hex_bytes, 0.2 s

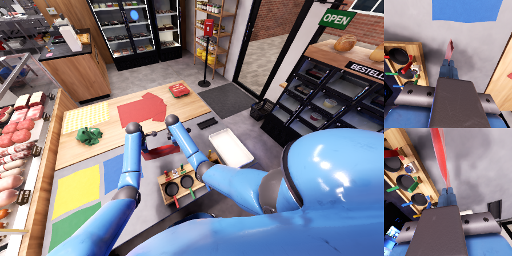R -106 730 473, 0 100 0, -28 0 96, 2. L -296 730 418, 0 100 1, -28 -1 96, 2. Base. Camera 938, 0 77 64, 100 0 0

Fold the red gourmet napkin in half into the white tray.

800800800800800800FFF800800800800800800FE28D5531762
